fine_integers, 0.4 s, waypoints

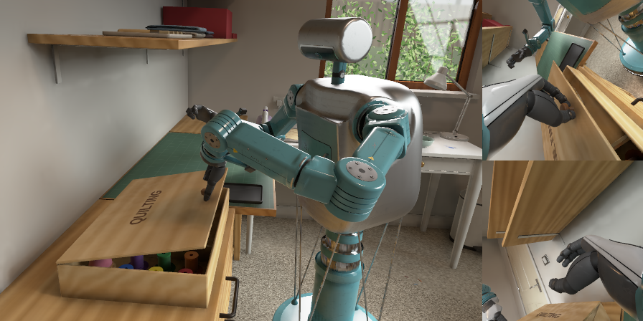R 476 -171 274, 34 94 0, 81 -29 51, 37, tips 15 20 124, 24 72 125, 6 73 125. L 522 152 160, 30 -12 -95, 33 94 -1, 2, tips 21 -34 125, 22 -57 126, 7 -45 63. Base. Camera 684 971 532, -28 -91 -32, -96 28 4
47597,-17085,27448,-12370,-14923,-18231,3713,1492,2042,12435,2409,7220,12529,640,7291,12522,52239,15154,16011,4735,27812,-955,216,2079,-3353,12479,2166,-5681,12575,684,-4457,6266,0,0,0

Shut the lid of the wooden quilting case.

47570,-17081,27493,-12369,-14929,-18236,3750,1507,2019,12451,2406,7227,12527,637,7299,12518,51503,15385,13260,4883,27941,-782,0,1702,-5561,11652,1980,-3829,11799,682,-4459,6256,2,27,1
